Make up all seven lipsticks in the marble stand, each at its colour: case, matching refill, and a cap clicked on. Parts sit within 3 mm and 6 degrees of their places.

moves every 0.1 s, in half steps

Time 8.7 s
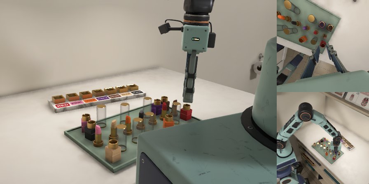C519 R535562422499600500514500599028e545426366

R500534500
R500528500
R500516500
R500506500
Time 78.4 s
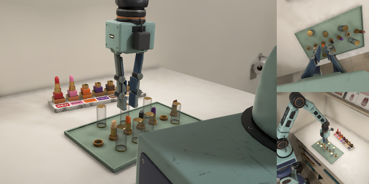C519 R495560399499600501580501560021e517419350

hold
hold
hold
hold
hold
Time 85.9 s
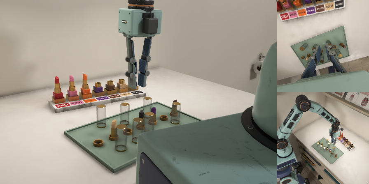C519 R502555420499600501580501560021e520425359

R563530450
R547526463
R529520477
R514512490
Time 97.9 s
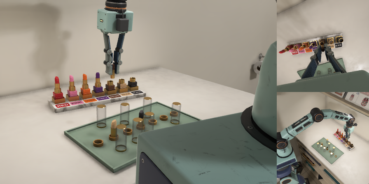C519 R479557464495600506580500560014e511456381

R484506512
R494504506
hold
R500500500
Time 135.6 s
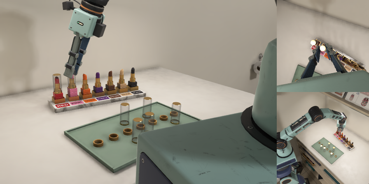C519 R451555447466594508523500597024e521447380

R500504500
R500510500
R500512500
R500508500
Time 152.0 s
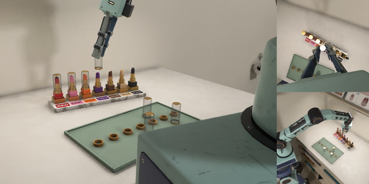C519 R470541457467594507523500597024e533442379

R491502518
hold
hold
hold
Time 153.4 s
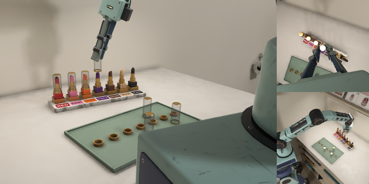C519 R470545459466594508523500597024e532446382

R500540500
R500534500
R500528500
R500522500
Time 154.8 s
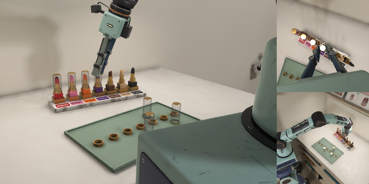C519 R470557459466594508523500597023e532451385

R500520500
R500528500
R500538500
hold
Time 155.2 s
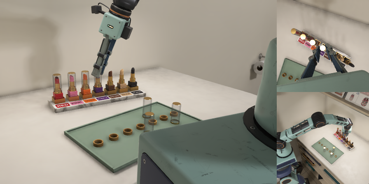C519 R470557459465593509523499597024e532452385

R502536498
hold
hold
R500510498
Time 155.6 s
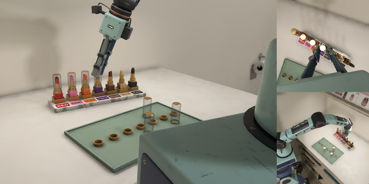C519 R470557459465593509523499597023e532452385

R500486498
R500482498
hold
hold
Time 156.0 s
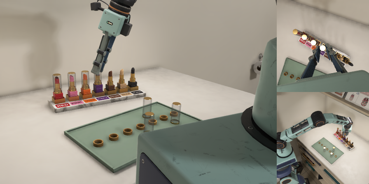C519 R469555459466594509523499597023e532450384

hold
hold
R502506500
R502514500
R502514500
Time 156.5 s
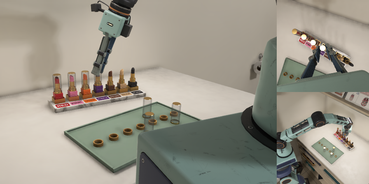C519 R470556459466594508523500597023e532451385

R500508500500500500510
R500502500500500500505
hold
R500500500
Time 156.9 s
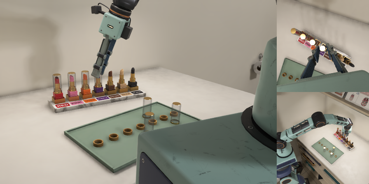C519 R470557459466594508523500597029e532451385

R500496500
R500474500
R502452496
R515440476
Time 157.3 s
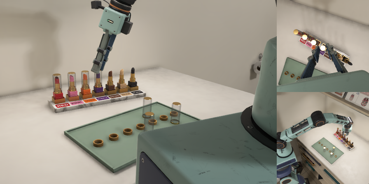C519 R470552459466594508523500597029e533448383

R531444451500502500500
R546464429498504500500
R554490414498504500503
R557508410
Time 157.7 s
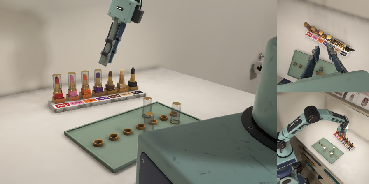C519 R479544444466594509525500597030e540433373

R557514408498502498500
R555518408498502498500
R555522410498504500500
R557524410498504500500
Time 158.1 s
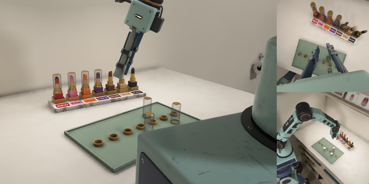C519 R492548425467594510528499596032e548423362

R555526412
R553530412498502500500
R554532414498504500500
R546530429
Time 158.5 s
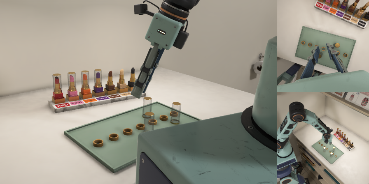C519 R504554406467594511531499595032e556418354

R534526445
R519520467498500498500
R510514484
hold
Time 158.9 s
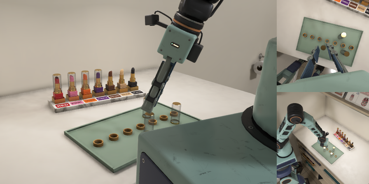C519 R509559397467594511531500595032e560418353

R502502500
hold
hold
hold
R500508500
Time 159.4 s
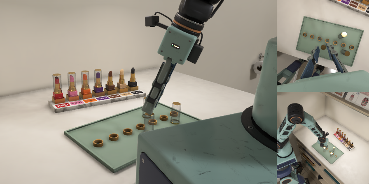C519 R509559397467594511531500595032e559418353

R500518500
R498528500
R498530500
R500524500
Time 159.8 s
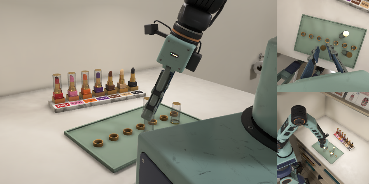C519 R509564397467594510531500595032e560422358

R502514500
R500506500
hold
R500502500
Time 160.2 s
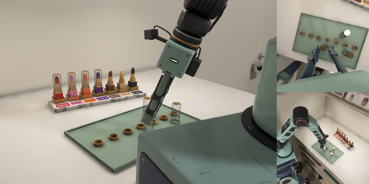C519 R509566397467594511531500595032e560423360

R500500500500500500489
R500500500
hold
hold
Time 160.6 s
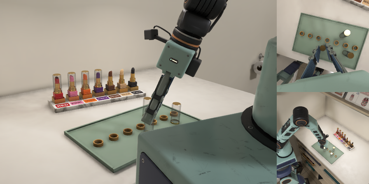C519 R509566397467594511531500595024e560423360

hold
hold
R494484514
R487466530
R476458553500498500500
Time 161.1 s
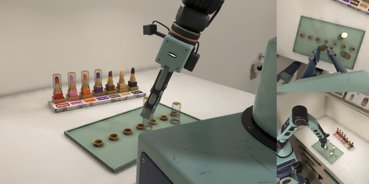C519 R508563401467594510531500595024e559421358

R468456573500496500500e468496501
R464460583e466504513
R462462585500498502500e471512521
R462466585502496502500e475516525
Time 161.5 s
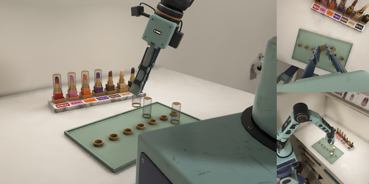C519 R500554417467594509529501596024e552422360

R463468587e477522529
R463470587502498500500
R463470589502496500500
R461472589
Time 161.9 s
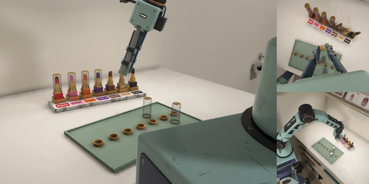C519 R491547437467594508526501597024e546428368

R463476587502498500500
R461476589
R463478587502498502500
R468486575502496502500
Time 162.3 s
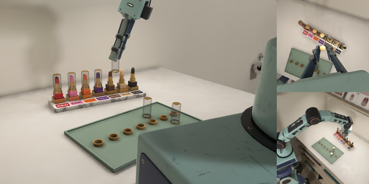C519 R483542455467594507524501597024e540439377

R474492559
R483498537
R491502518
R498504508
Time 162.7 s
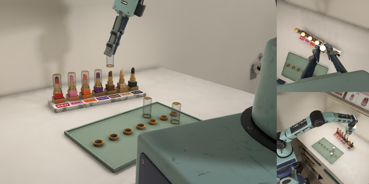C519 R479541464466594507523500597024e536446382

hold
hold
R500498500
hold
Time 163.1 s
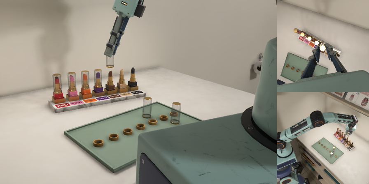C519 R479541465466594508523500597024e536447383

hold
R500508500
R500518500
R500532500
R500538500
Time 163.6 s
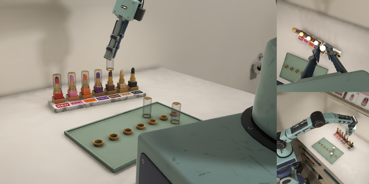C519 R479545465466594508523500597024e536448384

R500540500
R502536500
R500528500
R500522500
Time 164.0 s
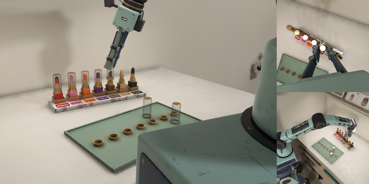C519 R479553465466594508523500597024e536452385

R500516500
R500514500500500500490
R500510500
R500506500
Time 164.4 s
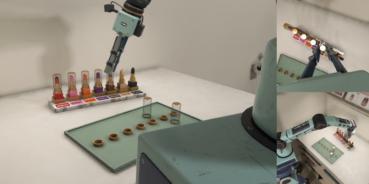C519 R479556465466594508523500597024e536453386

hold
hold
hold
R500510500
R500520500
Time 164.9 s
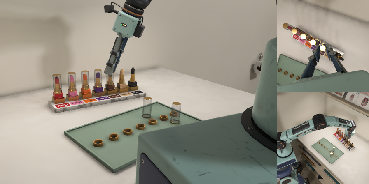C519 R479557465466594508523500597024e536454386

R500528500
R500536500
R500538498
hold
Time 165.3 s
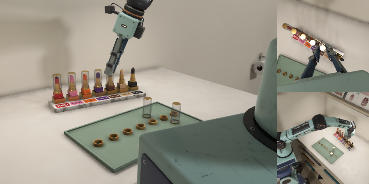C519 R479557465465593509523499597024e536454387

hold
R502508498
R502486498
R500480498
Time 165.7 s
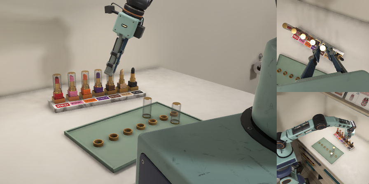C519 R479557465466594508523500597024e536453386

hold
hold
hold
hold
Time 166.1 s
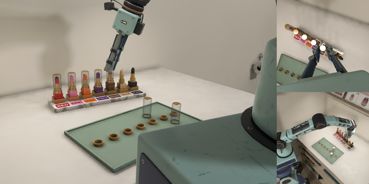C519 R479554465466594508523500597024e536452386

R500508500
R500514500
R500514500
R500506498500500500510
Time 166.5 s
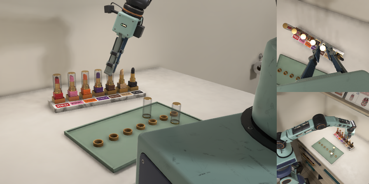C519 R479557465466594508523500597024e536453386

R500502498500500500505
hold
hold
R500496500
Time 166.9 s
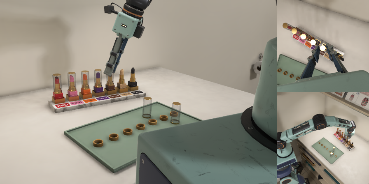C519 R479557464466594508523500597029e536453386

R500478500
R502454498
R510436490
R517434475500502500500
